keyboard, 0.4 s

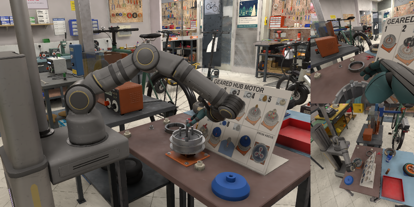R 126 369 946, -72 62 29, 37 0 93, 57, tips 13 5 105, 17 74 105, 3 74 105. Base. Camera 520, -1 29 96, 100 4 0

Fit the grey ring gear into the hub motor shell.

> r12 z11 thumb 0 -2 0 index 0 2 0 middle 1 2 0
